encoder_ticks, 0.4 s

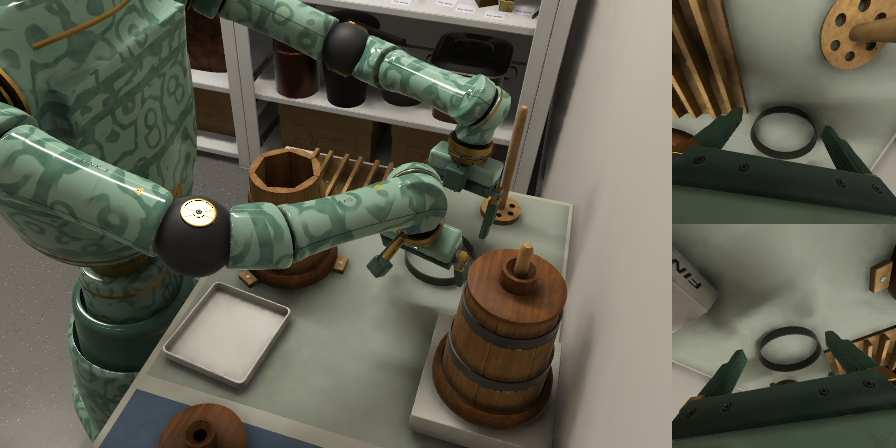R joints 81 2 -87 54 -114 75 -51, 578 58 46, 5 36 -93, -98 19 2, 110. L joints 66 21 -51 62 100 -117 -32, 589 179 44, -5 -16 -99, 98 -18 -1, 110. Torso joints 321. Base. Camera 713 -643 796, -28 67 -69, 93 38 0
2975,2073,1057,2660,752,2904,1465,110,2802,2284,1471,2758,3186,721,1685,110,321,0,0,2048

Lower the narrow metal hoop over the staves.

2963,2055,1055,2641,744,2886,1477,110,2805,2268,1469,2724,3152,742,1655,110,321,0,0,2048
